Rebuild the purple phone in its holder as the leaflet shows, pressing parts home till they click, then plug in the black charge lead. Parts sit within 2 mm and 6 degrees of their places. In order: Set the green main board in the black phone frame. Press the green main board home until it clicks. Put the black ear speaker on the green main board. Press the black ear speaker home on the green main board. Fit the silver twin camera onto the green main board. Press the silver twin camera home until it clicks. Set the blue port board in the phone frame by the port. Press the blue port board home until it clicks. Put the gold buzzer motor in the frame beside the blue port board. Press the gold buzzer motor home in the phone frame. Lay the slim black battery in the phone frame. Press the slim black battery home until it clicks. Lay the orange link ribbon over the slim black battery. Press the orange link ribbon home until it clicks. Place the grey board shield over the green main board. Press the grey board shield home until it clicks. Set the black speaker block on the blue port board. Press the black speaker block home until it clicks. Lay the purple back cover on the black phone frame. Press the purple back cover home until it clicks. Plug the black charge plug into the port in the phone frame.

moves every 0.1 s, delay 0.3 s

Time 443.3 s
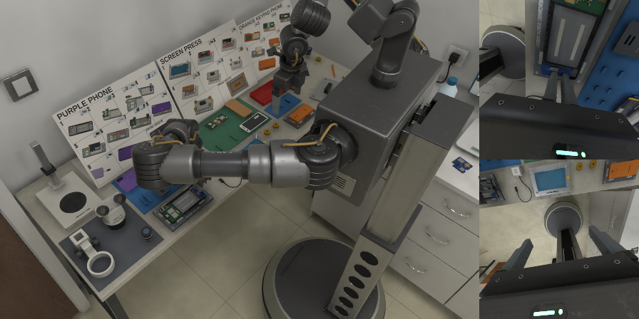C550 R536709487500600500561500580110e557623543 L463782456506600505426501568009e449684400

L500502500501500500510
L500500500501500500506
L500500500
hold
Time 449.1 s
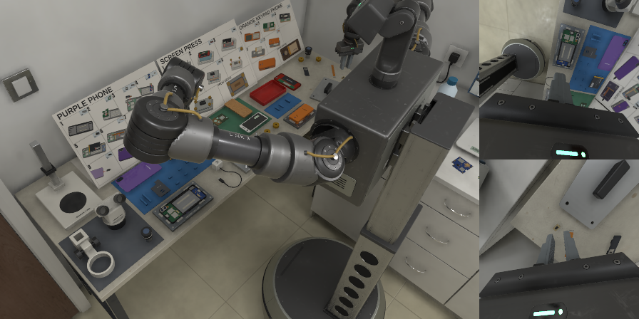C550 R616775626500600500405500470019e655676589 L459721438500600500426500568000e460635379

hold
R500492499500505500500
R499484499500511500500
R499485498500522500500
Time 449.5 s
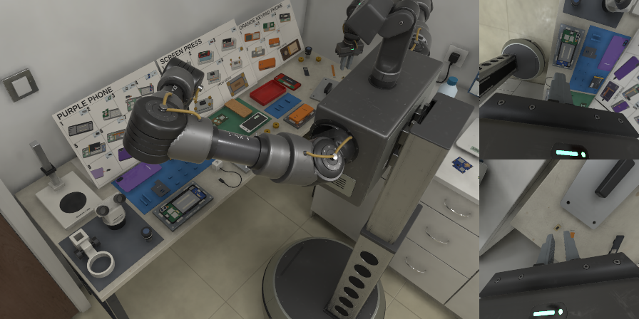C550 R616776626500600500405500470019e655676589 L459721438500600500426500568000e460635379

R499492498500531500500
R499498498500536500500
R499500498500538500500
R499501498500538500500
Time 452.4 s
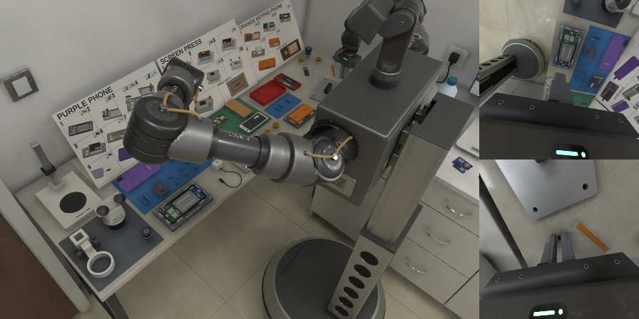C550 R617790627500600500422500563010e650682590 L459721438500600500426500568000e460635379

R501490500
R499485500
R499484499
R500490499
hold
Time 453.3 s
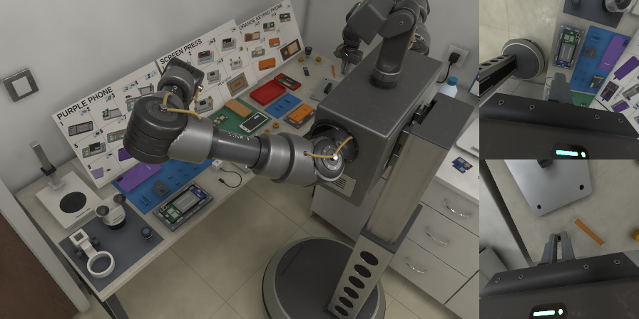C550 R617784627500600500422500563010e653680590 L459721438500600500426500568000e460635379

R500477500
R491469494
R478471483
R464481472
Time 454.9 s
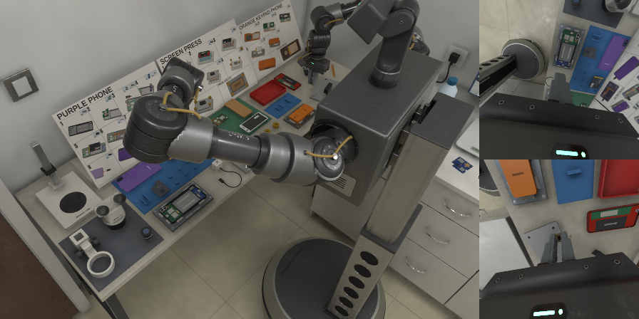C550 R572772591500600500422500563010e626676595 L459721438500600500426500568000e460635379

R488500491
hold
hold
hold
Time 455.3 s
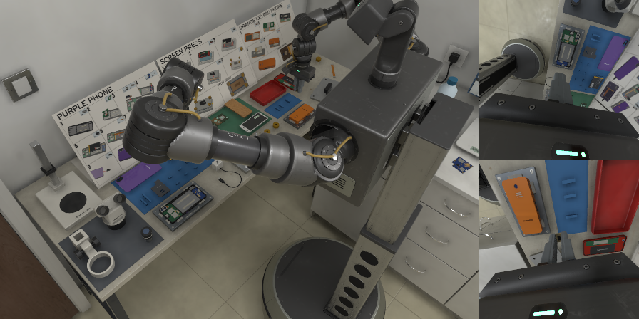C550 R559772579500600500422500563010e610676594 L459721438500600500426500568000e460635379

B500500501
B500500507
B501500519
L500500499 B503500534
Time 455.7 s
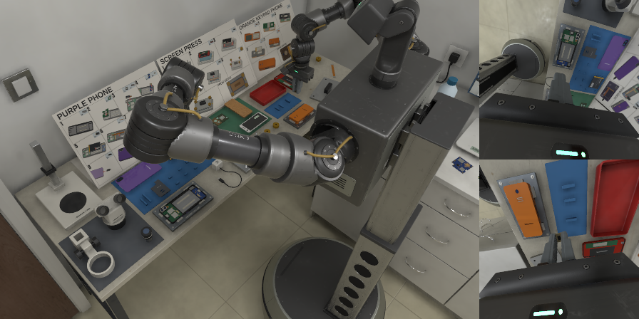C550 R557772578500600500422500563010e609677594 L459721438500600500427500568000e460635379

R499499499 L499500498 B504500547
R498499498 B504500558
R498499498 L499501498 B504500566
R499499499 L501500498 B505500574
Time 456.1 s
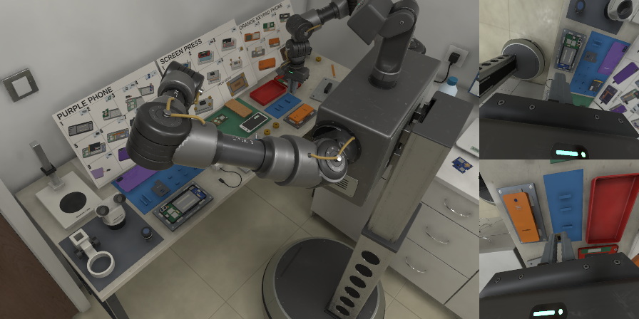C550 R550772576500600500419500559010e601677595 L459721432500600500423500564000e463635373

B506500577
B506500577
B505500575
B505500571
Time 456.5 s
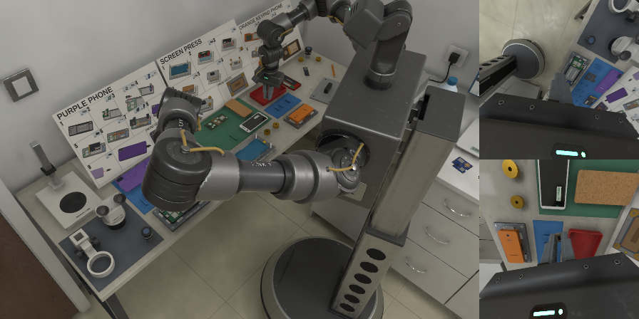C550 R522772566500600500409500543010e569677593 L461721406500600500413500548000e476635349

B505500563
R501500500 B504500554
B503500542
R501501501 L500499502 B502500529
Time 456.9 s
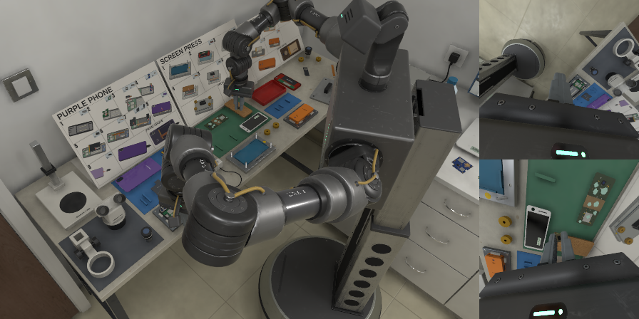C550 R497772550500600500403500524010e534677585 L468721382500600500405500531000e496635326

R501500502 B501500514
R502500502 L499499503
hold
L500500501
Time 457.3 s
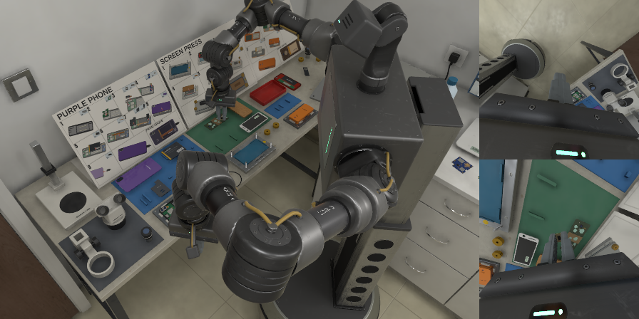C550 R480772535500600500400500510010e514677576 L476721364500600500401500516000e510635315

hold
hold
hold
hold
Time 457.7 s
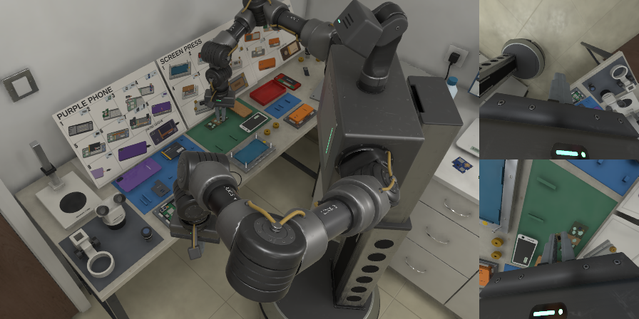C550 R479772534500600500400500508010e514677576 L477721363500600500401500515000e510635315

R496500488500503500500
R491500473500507500500
R486500458500510500500
R483500450500512500500
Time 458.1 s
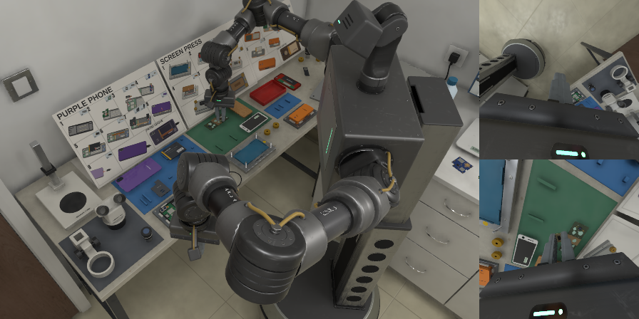C550 R479772533500600500400500508010e514677576 L477721363500600500401500515000e510635315

R482500446500513500500
R482500446500513500500e467503456
R482503447500513500500e468498452
R482506448500512501500e472495451
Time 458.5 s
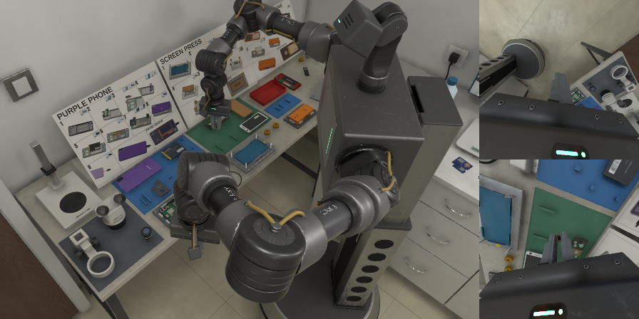C550 R475772519500600500402500521010e504678566 L476721363500600500401500515000e510635315

R482508447500513501500e476502451
R482508447499513501500e478508450
R483510448499513500500
R483509448500513500500
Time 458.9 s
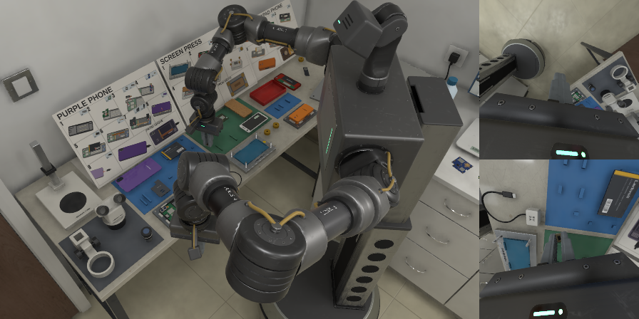C550 R469773500500600500407500536010e492678547 L477721363500600500401500515000e510635315

R483510448500513500500
R483509449500512501500
R486509458500510501500
R490507469500508501500
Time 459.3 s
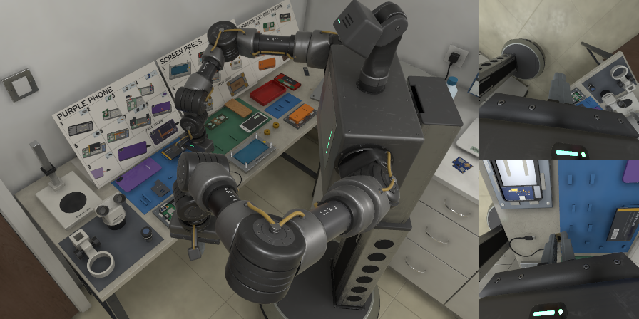C550 R462777477501600500416500554010e485682526 L476721363500600500401500515000e510635315

R495504484
R498501495
hold
hold
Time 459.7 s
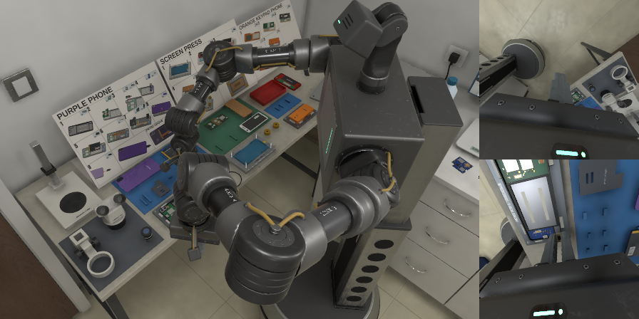C550 R457780460500600500424500565010e483687508 L476721363500600500401500515000e510635315

hold
R501505502500501500500
R501510504
R501511504
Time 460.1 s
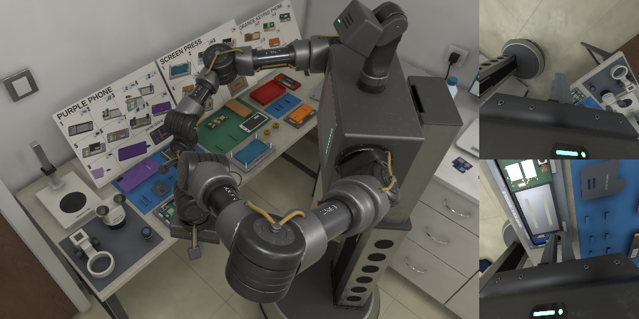C550 R456781458500600500426500567010e483688506 L477721363500600500401500515000e510635315

R500508502
hold
R501502500500500500510
R501501500500501500506
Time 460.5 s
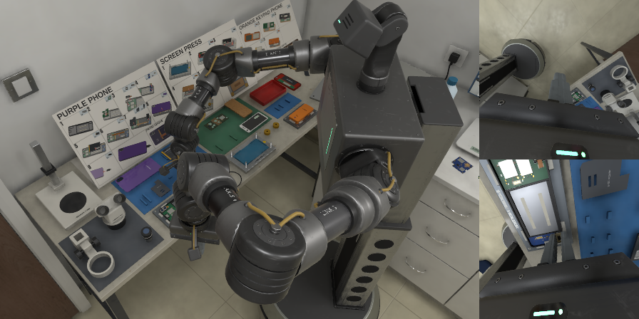C550 R456783459500600500426500567010e484690507 L477721363500600500401500515000e510635315

hold
hold
R500499500
R500496500
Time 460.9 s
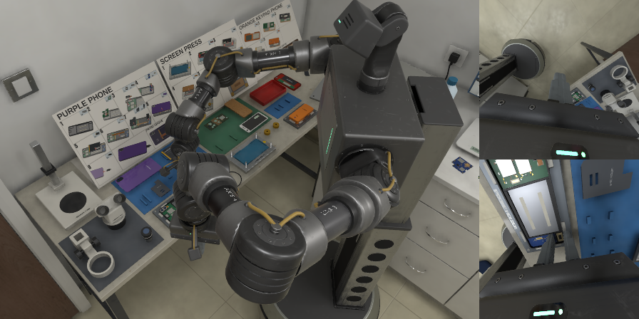C550 R457784459500600500426500567018e484690507 L477721363500600500401500515000e510635315

R500493500
R500494500
hold
hold
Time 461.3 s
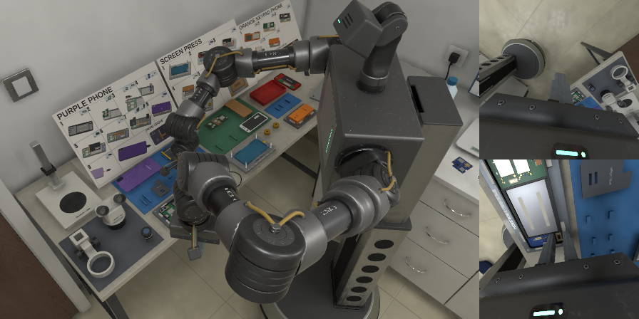C550 R456784459500600500427500568016e484690507 L476721363500600500401500515000e510635315

hold
R502502498500500500484
R504504497
R504506497
R502507498
